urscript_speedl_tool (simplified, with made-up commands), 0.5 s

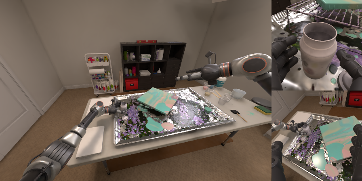R 273 205 467, -64 47 61, 74 16 65, 126, tips 0 -75 145, 23 74 147, 0 74 147, -23 74 147. L -117 587 634, 80 31 52, 55 0 -84, 74, tips 0 47 145, 23 -44 146, 0 -44 146, -23 -44 146. Base. Camera 653, 0 53 85, 100 0 0

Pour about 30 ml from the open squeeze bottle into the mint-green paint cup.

right: speedl(in_tool([0.000, 0.000, 0.000, 0.00, 0.00, 0.00]), a=5)
right: rq_move(0)
right: set_thumb([0.000, 0.000, 0.000])
right: set_index([0.000, 0.000, 0.000])
right: set_middle([0.000, 0.000, 0.000])
right: set_ring([0.000, 0.000, 0.000])
left: speedl(in_tool([-0.013, 0.000, 0.004, 0.00, 0.01, 0.00]), a=5)
left: rq_move(129)
left: set_thumb([0.000, -0.013, -0.001])
left: set_index([0.000, 0.012, 0.000])
left: set_middle([0.000, 0.012, 0.000])
left: set_ring([0.000, 0.012, 0.000])
set_base([0.000, 0.000, 0.000])
